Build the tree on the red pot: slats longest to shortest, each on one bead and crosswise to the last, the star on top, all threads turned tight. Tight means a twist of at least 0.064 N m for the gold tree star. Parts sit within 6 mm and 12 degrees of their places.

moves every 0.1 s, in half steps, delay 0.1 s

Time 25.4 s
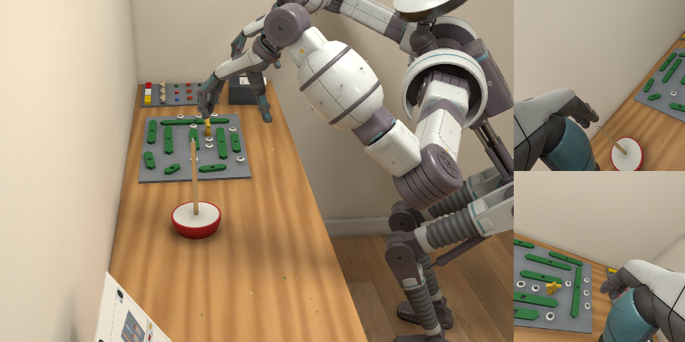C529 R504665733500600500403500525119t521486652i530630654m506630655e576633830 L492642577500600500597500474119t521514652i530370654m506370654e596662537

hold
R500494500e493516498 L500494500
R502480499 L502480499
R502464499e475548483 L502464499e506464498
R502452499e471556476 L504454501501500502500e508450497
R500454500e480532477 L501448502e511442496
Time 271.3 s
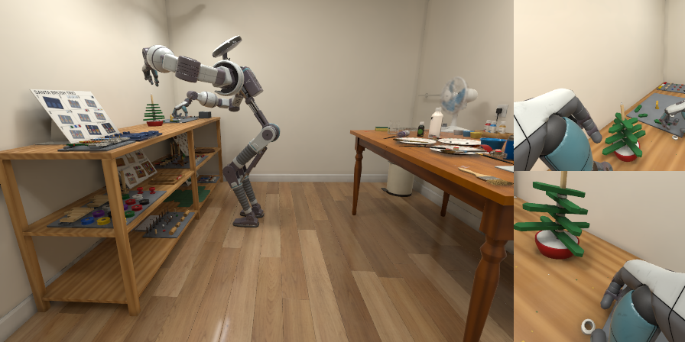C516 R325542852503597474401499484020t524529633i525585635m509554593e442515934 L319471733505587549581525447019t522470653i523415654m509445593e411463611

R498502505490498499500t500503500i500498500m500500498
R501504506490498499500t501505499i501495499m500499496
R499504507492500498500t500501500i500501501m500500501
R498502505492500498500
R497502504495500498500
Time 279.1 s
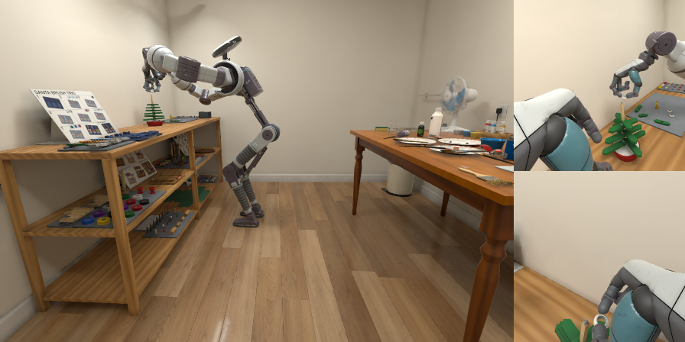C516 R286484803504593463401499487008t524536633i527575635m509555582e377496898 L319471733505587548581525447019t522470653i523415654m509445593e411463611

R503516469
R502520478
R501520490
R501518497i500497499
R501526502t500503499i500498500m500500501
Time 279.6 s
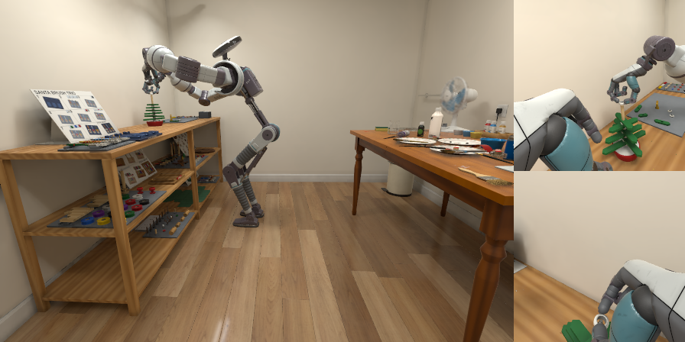C516 R286488798504593463401499487008t524536633i527575635m509555582e376498896 L319471733505587548581525447019t522470653i523415654m509445593e411463611

R500538500m500500502
R500556500m500500503
R500566500i500497499
R500560500
R500542500
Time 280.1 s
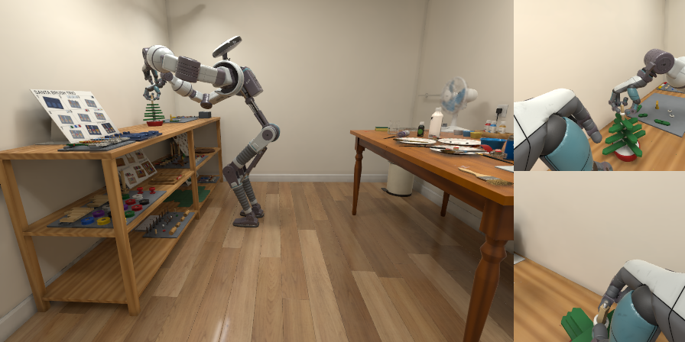C516 R286502798504593463401499487008t524537633i526575636m509555584e381507897 L319471733505587548581525447019t522470653i523415654m509445593e411463611

R500522500
hold
hold
hold
R500502500t500501499i500499499
R500504500t501500500i500499500
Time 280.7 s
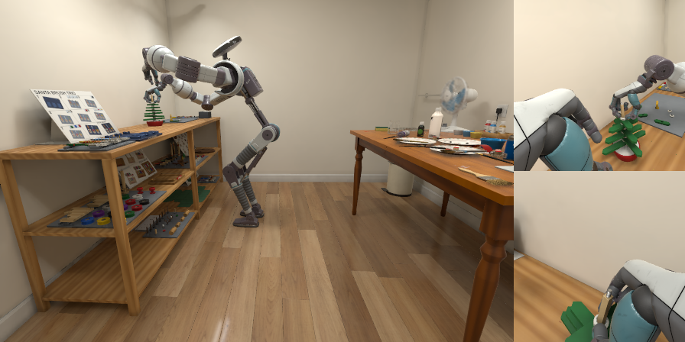C516 R286505798504593463401499487008t524537633i526575636m509555585e381508897 L319471733505587548581525447019t522470653i523415654m509445593e411463611

R500502500t500499500i500501500
R500498504
R497488523t500498500i500502500e506486515
R493482545t500498500i500502500
R488490573499500498500t500495500i499507499m500500503
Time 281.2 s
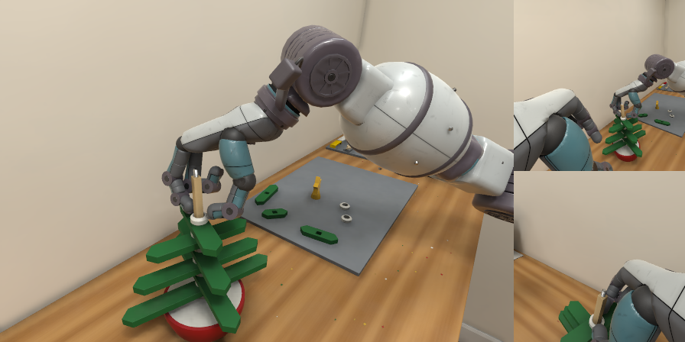C526 R484560342482593467411499546011t524535633i526577636m509555585e619563366 L472527265532587537537525410019t522470653i523415654m509445593e478520113

R541506585t500493501i499509499m500500506
R544520595499500497500t500491500i499511499m500500506
R544530597499500497500t499490504i499511500m500500505
R543534595497502496500t498490509i498510505e548498510
R543534595t496490514i497509510
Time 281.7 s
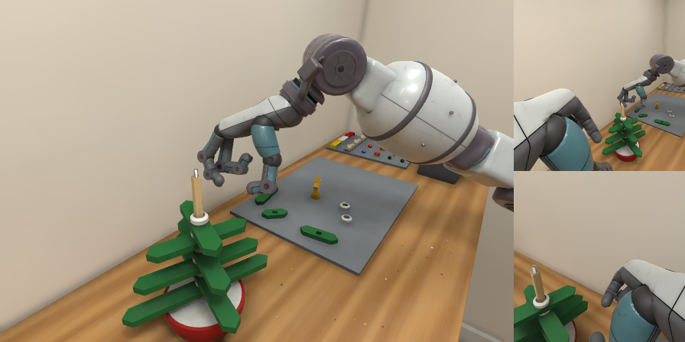C526 R496566366484593466411502546031t523522638i524593637m509554592e633564369 L472528265531587537537525410019t522470653i523415654m509445593e478520113

R543536595499500497500t498491514i497509513
R543540595499500497500t499497507i498505509
R543540595499502497500t500500501
R541540594499502497500t497502498
R542542592499500497500t500500499
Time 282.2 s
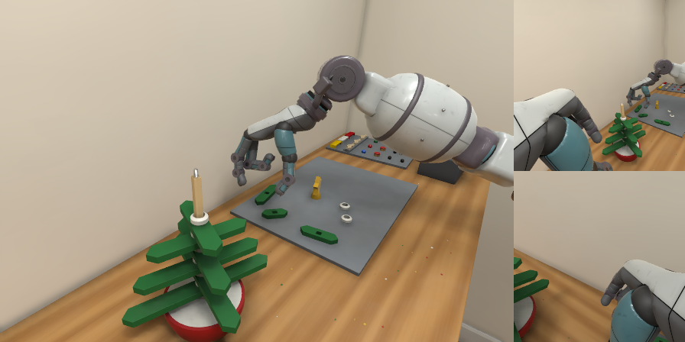C526 R508576392486592464412504547042t521515649i521601650m509554592e642565370 L472527265531587537537525410019t522470653i523415654m509445593e478520113

R542544592499500497500e519496503
R541546589499502497500t502499500
R541546589500502496500
R539550588
R536544585
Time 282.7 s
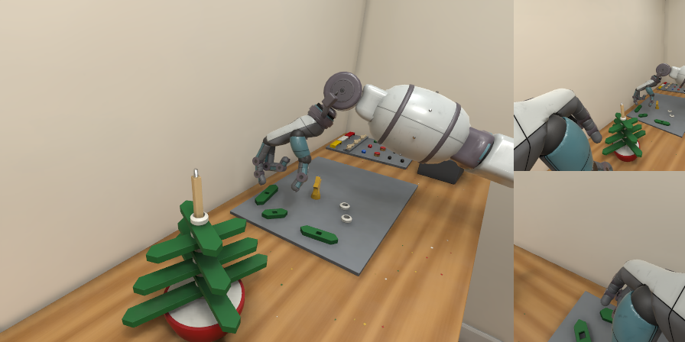C526 R518587414488592463412507547042t522515649i521601650m509554592e644564370 L472527265531587537537525410019t522470653i523415654m509445593e478520113

R531538569501502498500
R523528549
R513516524501500498500
hold
R498500499
